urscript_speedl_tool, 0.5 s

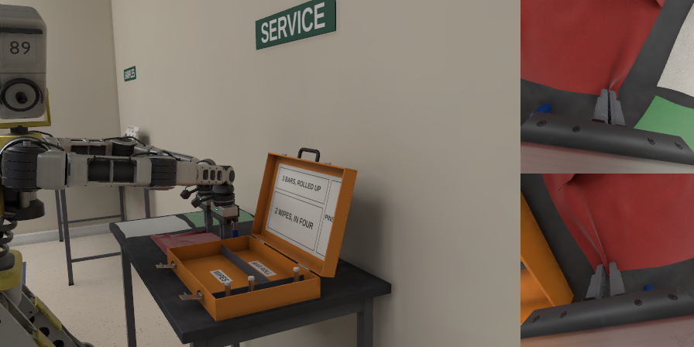R -120 436 1433, 0 100 1, -44 0 90, 10. L -187 436 1593, 1 100 0, -44 0 90, 2. Base. Camera 450, 0 16 99, 100 3 0

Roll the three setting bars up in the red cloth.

speedl(in_tool([0.001, 0.007, 0.001, 0.01, 0.01, 0.00]), a=5) # right
rq_move(240) # right
speedl(in_tool([0.000, 0.000, 0.000, 0.00, 0.00, 0.00]), a=5) # left
rq_move(245) # left
set_base([0.000, 0.000, 0.000])
